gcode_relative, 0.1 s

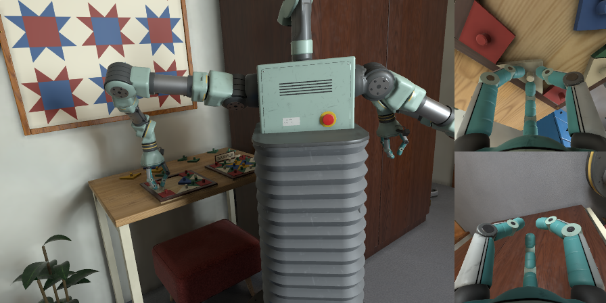R 320 -384 72, 14 -25 -96, 16 96 -23, 22, tips 0 -19 146, 16 9 146, -16 9 146. L 139 587 32, 2 -4 -100, 40 -92 4, 21, tips 0 19 146, 16 -9 147, -16 -9 146. Base. Camera -988 84 462, 95 17 -26, 15 -99 -9

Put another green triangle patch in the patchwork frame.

T1 G91 G1 X0.0 Y0.0 Z0.0 A0.0 B0.0 C0.0 S22.0
T2 G91 G1 X7.9 Y2.4 Z9.4 A0.0 B0.0 C0.0 S21.5
